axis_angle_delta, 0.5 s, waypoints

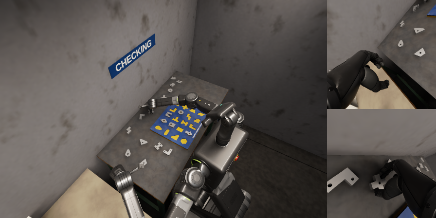R 681 -140 868, 0 0 -100, 81 -58 0, 37, tips 15 20 125, 24 72 126, 7 72 126, -10 40 66, -21 39 60. L 333 420 1067, 0 0 -100, -98 18 0, 44, tips 15 -17 124, 24 -76 125, 7 -76 125, -10 -40 66, -21 -39 59. Base. Camera -86 518 2050, 44 -48 -76, -75 -66 -3

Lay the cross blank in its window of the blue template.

right position: -1.3 -1.4 1.6; rotation: 0.04 -0.01 1.00 5.8; gripper: 1.7; thumb: 0.3 3.3 -1.1; index: -0.1 -1.7 -0.5; middle: -0.1 -1.7 -0.7; ring: 0.0 0.0 -0.5; little: 0.1 0.1 -0.4
left position: 0.0 0.0 0.0; gripper: 4.3; thumb: 0.0 0.1 0.0; middle: 0.0 0.0 0.0; ring: 0.0 0.0 0.0; little: 0.0 0.0 0.0
